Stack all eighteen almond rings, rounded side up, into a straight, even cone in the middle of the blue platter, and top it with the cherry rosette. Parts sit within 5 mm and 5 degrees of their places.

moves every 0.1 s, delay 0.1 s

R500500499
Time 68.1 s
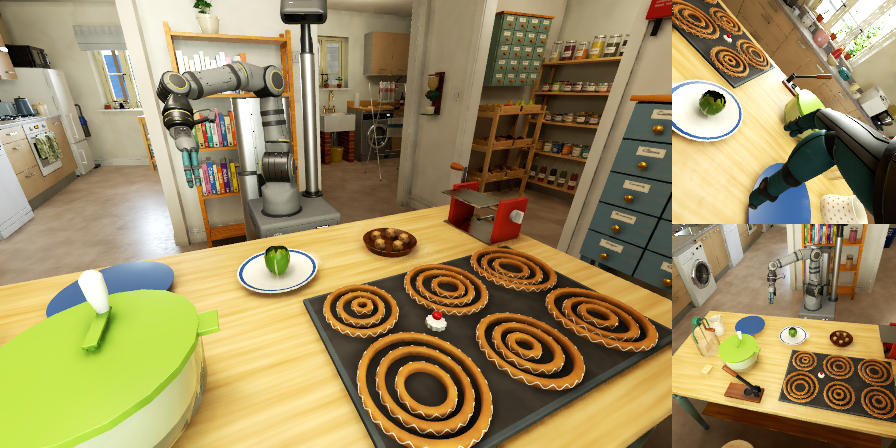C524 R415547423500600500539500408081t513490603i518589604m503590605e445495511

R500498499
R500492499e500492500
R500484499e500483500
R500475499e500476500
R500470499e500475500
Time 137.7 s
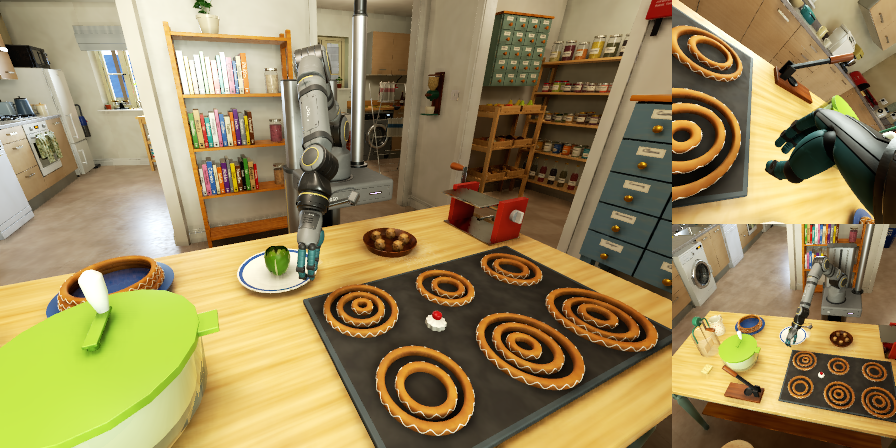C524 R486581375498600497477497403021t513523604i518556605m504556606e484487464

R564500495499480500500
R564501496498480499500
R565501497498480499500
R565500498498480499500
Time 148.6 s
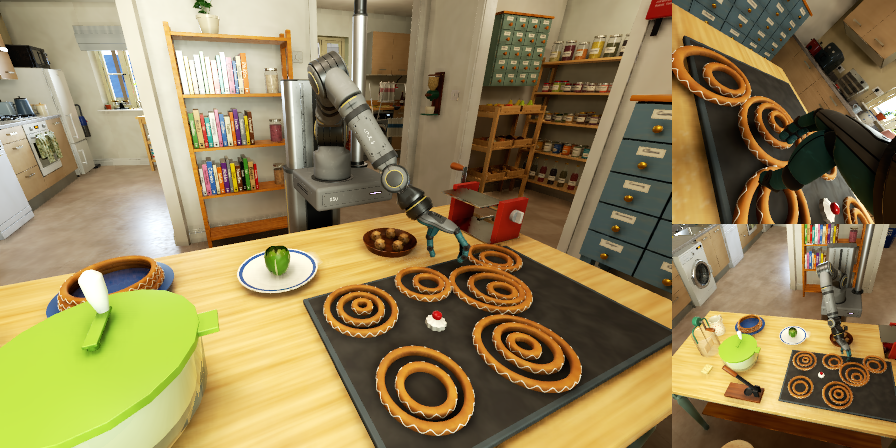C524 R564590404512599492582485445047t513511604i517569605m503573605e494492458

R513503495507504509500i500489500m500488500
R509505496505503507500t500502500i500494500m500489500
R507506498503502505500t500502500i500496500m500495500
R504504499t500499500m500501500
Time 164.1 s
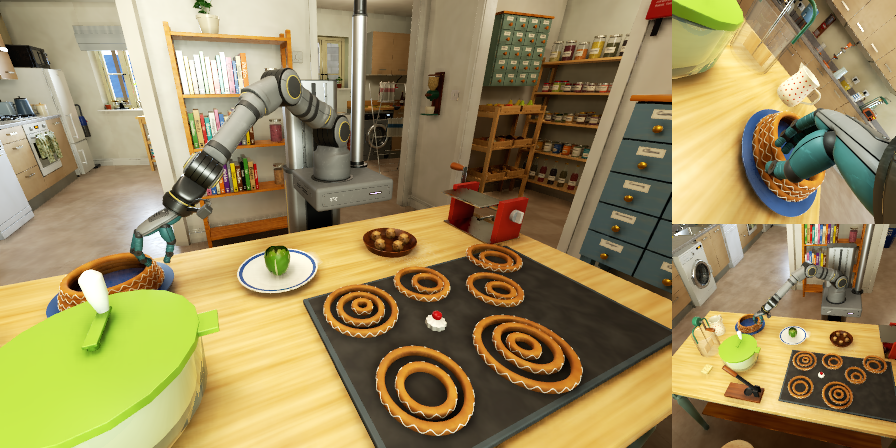C524 R405582387491599495413490452021t512522605i518555605m504556605e464499463

R555495463501478497500
R556496465501478497500
R557497467502478498500
R558497469501477499500
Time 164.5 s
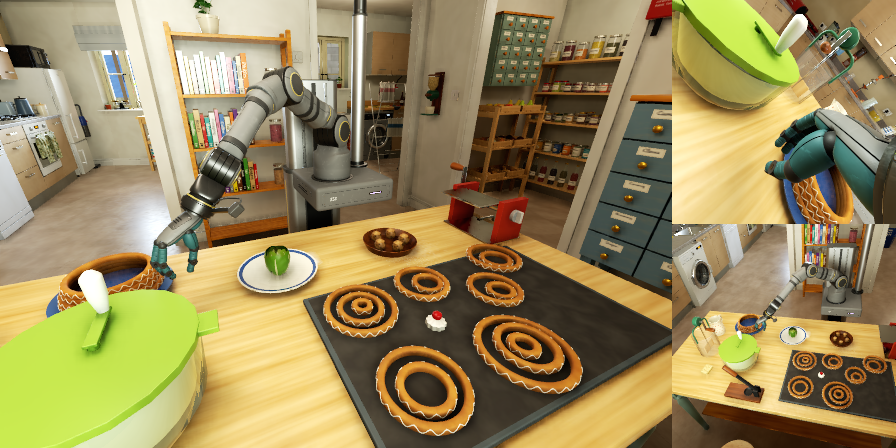C524 R424581373496600495429494430021t512522605i518555605m504556605e466500462

R559497471501477499500
R560497473500477499500
R560498476500477499500
R561499479500477500500
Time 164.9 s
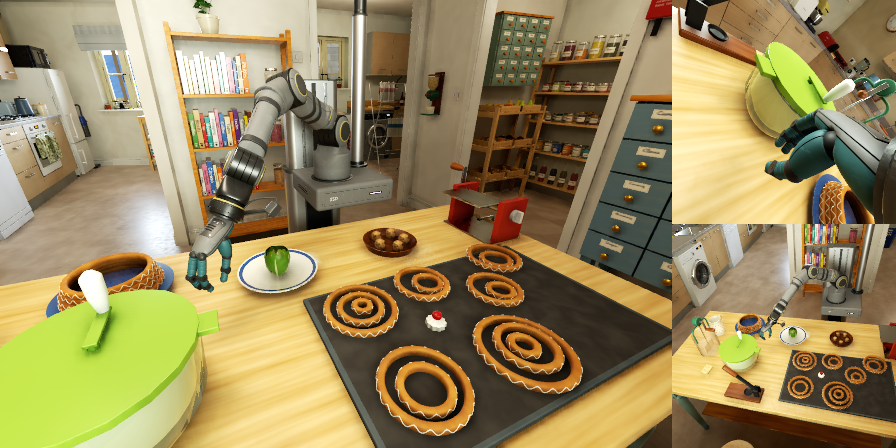C524 R446580363498600496452496413021t512522605i518555605m504556605e468501459

R562500482500477500500e504509493
R562500484499478500500
R562500487498478499500
R563501489498477500500
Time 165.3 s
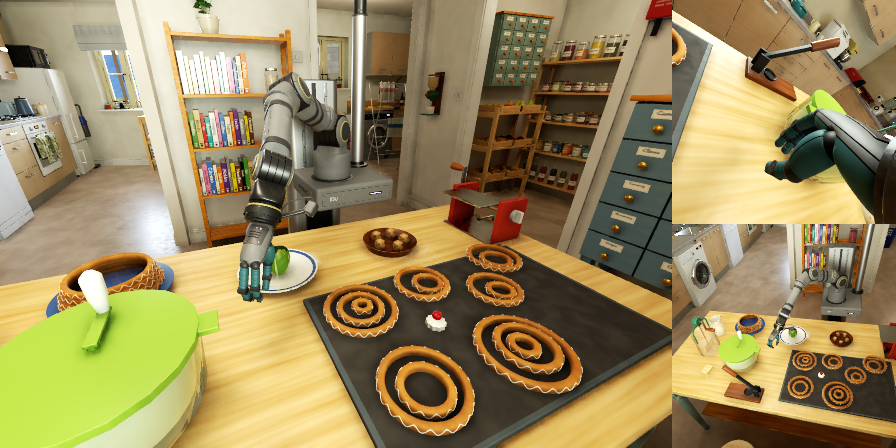C524 R465580357499600496475496403021t512522605i518555605m504556605e470504457

R564502492498477500500
R564503495497477500500
R564503498497478499500
R564503500496478499500
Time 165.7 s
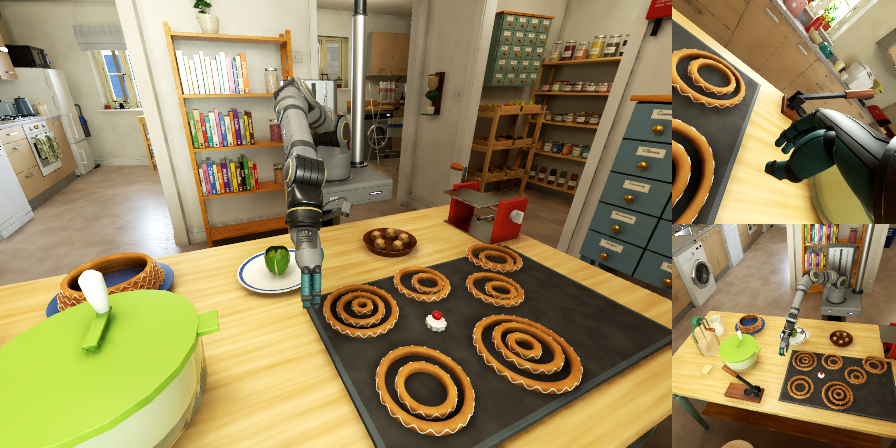C524 R491580353500600493507493400021t512522605i518555605m504556605e474507454

R564504502496478498500e505514493
R565505505496477498500e504516493
R565505507496478498500e505519492
R565505509495478498500e507518492
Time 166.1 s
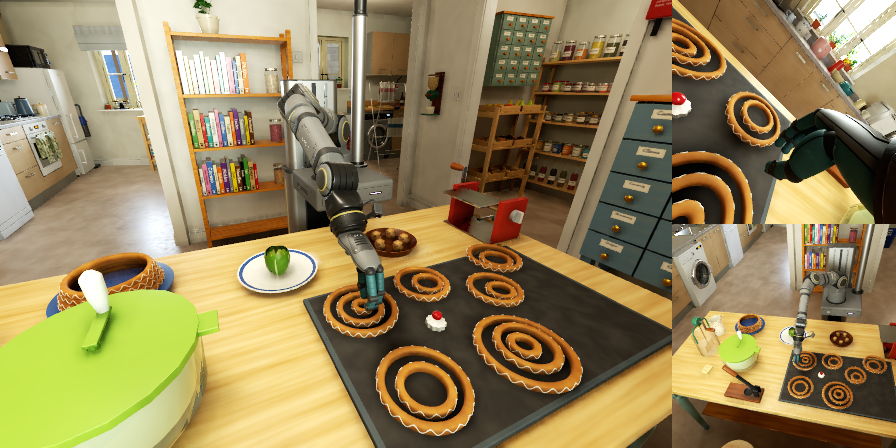C524 R512582353503599489530489405021t512522605i518555605m504556605e476511452

R564506512495478497500e508519492
R563507514495478496500e509521492
R559508515496480496500e509523493
R553508515496483496500
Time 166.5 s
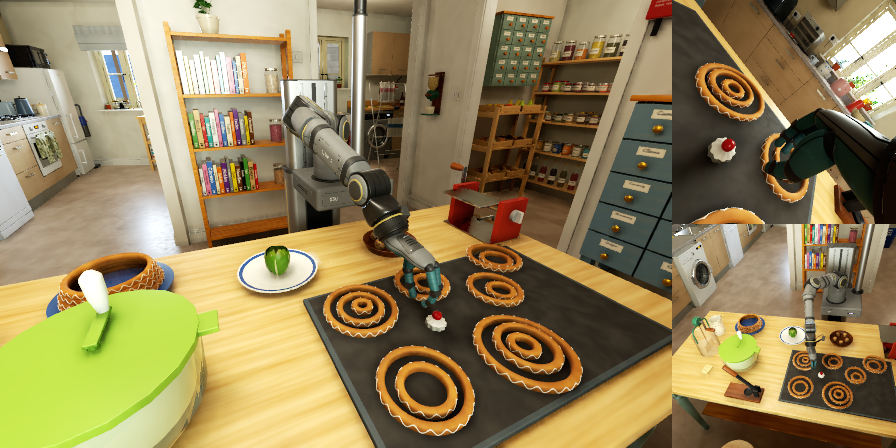C524 R538584358511598485557482420021t512522605i518555605m504556605e479518449

R542508513497486496500
R528509509498490497500
R516507505
R507504502499498499500
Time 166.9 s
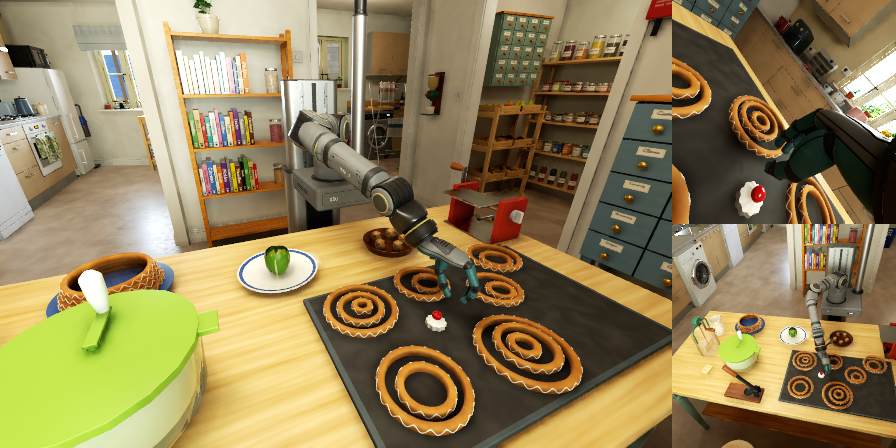C524 R555587362518597484570476433021t512522605i518555605m504556605e483525447

hold
hold
hold
Rt504502500i500504501m500501501
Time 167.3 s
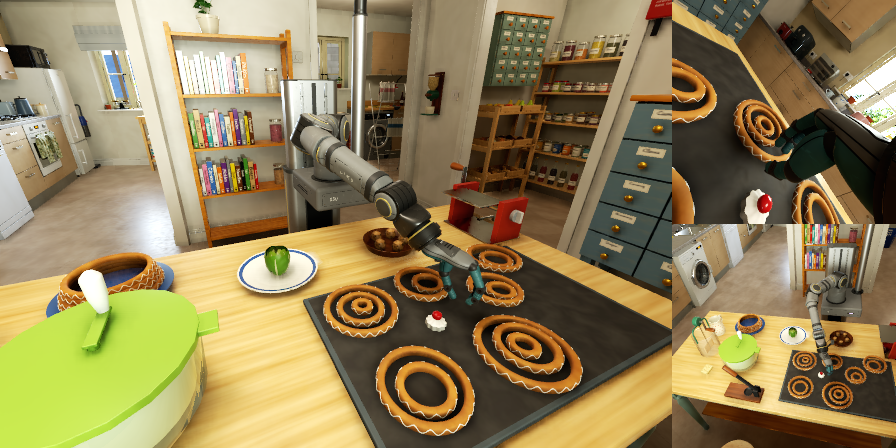C524 R557588363519597483571475435021t512522605i518555605m504556605e483526446

Rt524513497i501519501m499510503
Rt539529487i503544493m499538502
Rt539543473i504552483m500554494
Rt518549464i503542479m500559479
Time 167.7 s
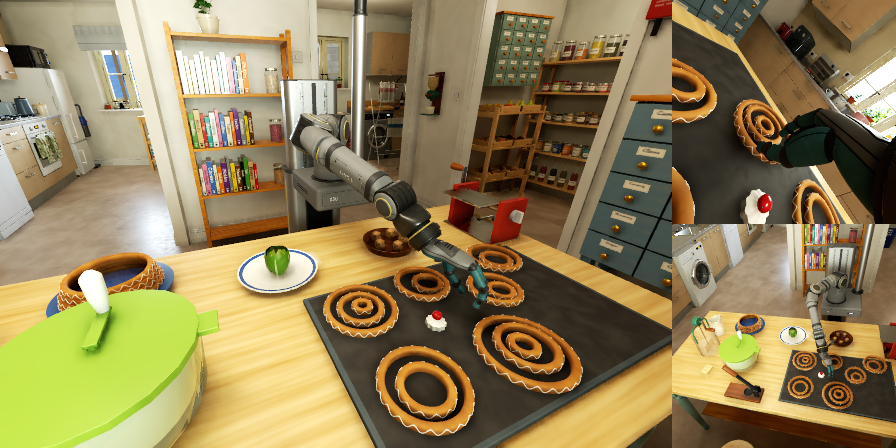C524 R557588363519597483571475435031t543539600i520585604m503578609e483526446

Rt498541467i502522485m501538479
Ri501510492
Rt492510492i500502498m500504496
Rt495499504i501494505m500484511
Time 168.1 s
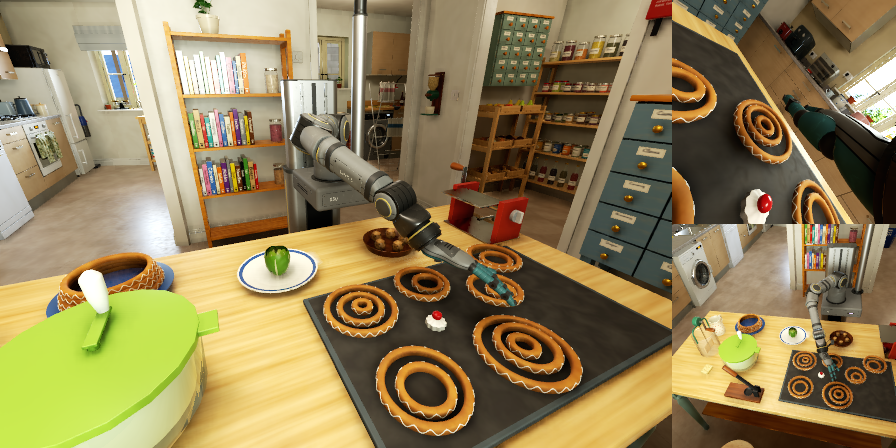C524 R557588363519597483571475435026t553583564i522617586m504626589e483526446

Rt493491512i502489509m500437515
Rt487485515i502479514m501411485
Rt482483514m501428456
Rt485489506m501466454
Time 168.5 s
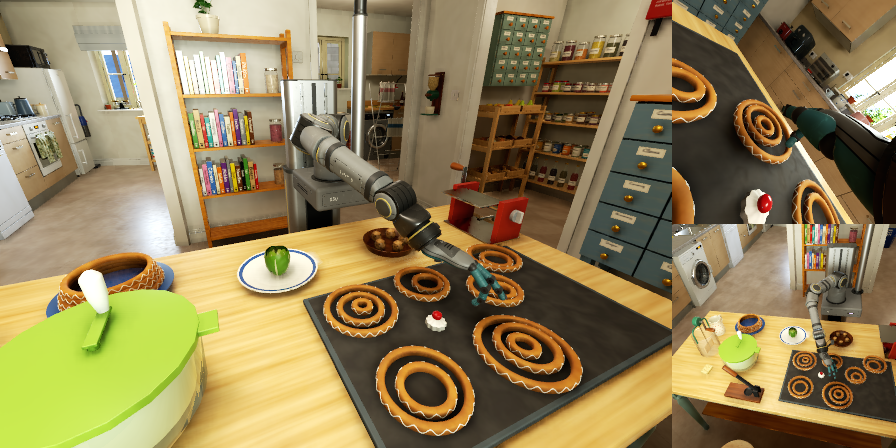C524 R557588363519597483571475435000t540575576i524602597m504549594e483526446

Rt490494502i500494503
Rt496498499
Rt500498500m500500495
R500506500t500498500m500501496
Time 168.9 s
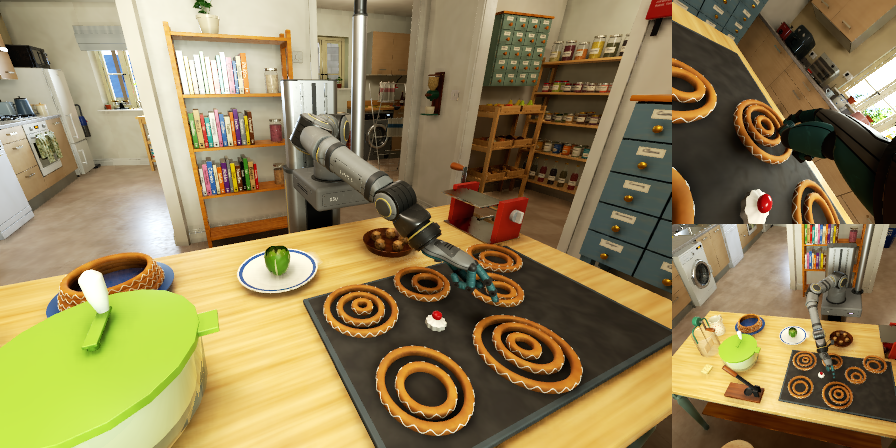C524 R557588363519597483571475435000t527567580i524593602m505533557e483526446

R500518500
R500529499500499501500
R500534499
R500532499
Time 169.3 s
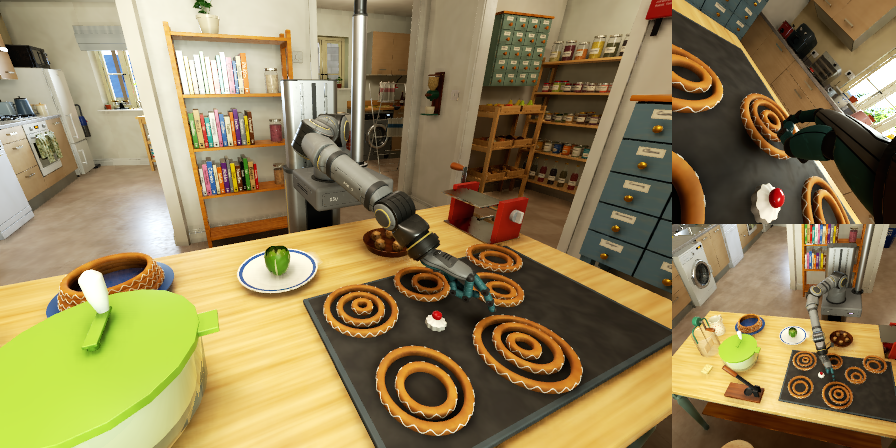C524 R557595363518597483572475435000t527566580i524593602m505534554e484530446

R500526500
R499518500
R498511501
R497507502
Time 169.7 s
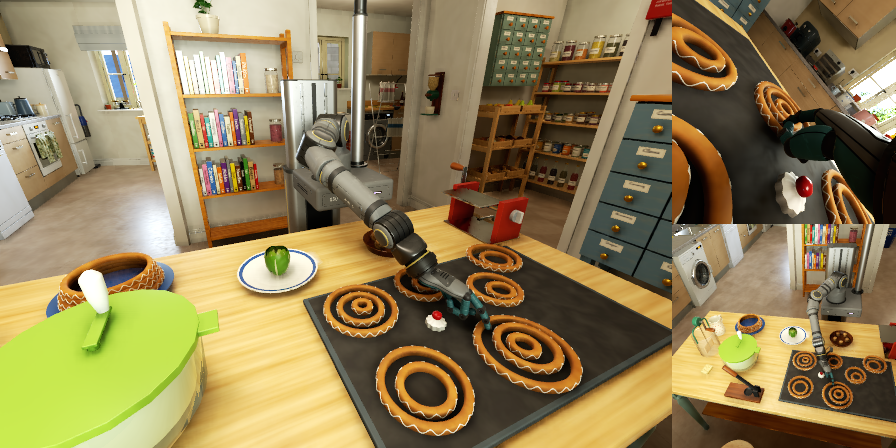C524 R557603363518597483572475435000t527565580i524593602m505534554e486537446

R497504503
R496502508
R492501517i500498501
R489500525
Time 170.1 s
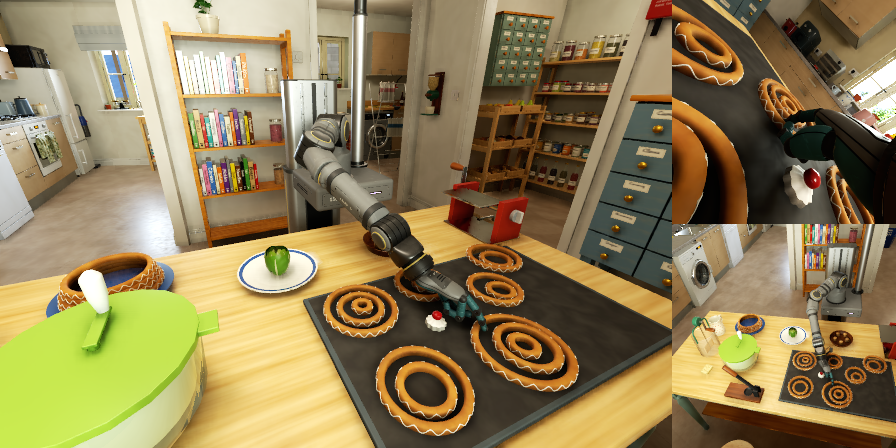C524 R556606365518597483572475435000t527565580i524593602m505534554e485537446

R487500530
R487500531
R487500531
R490498524501500500500
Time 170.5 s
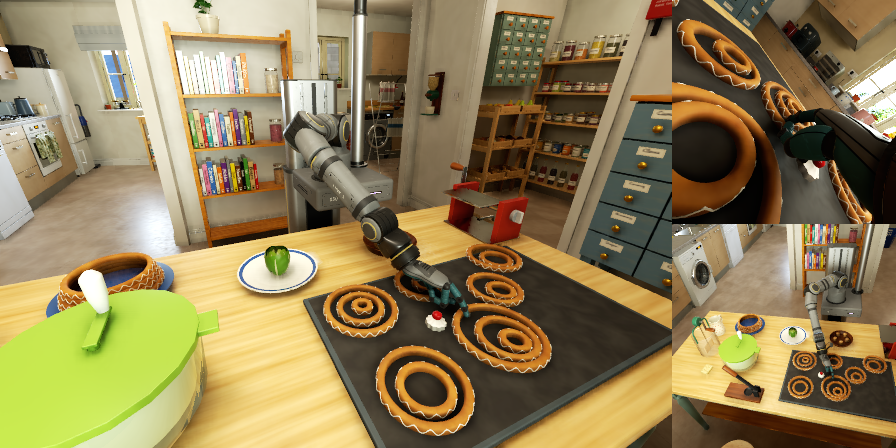C524 R551606373518597483572475435000t527565580i524593602m505534554e479526447

R495493513
R499485503
R500475499
R500468499
